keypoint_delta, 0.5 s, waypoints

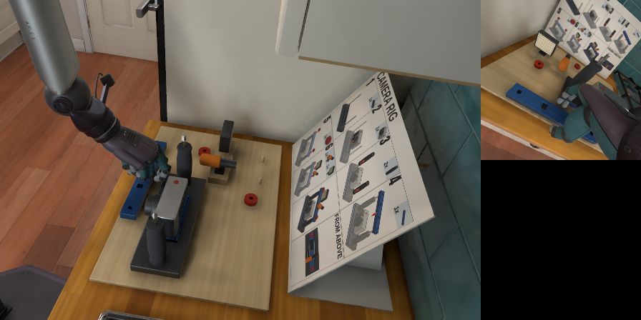R -147 612 602, 2 99 10, 99 -1 -13, 47, tips 15 15 124, 23 78 125, 6 77 125, -10 40 66, -22 39 59. Camera 643, 7 68 73, 99 -10 0

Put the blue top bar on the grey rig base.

R499508500494500501503501500t500499500i500500500m500504501r500500500l500500500
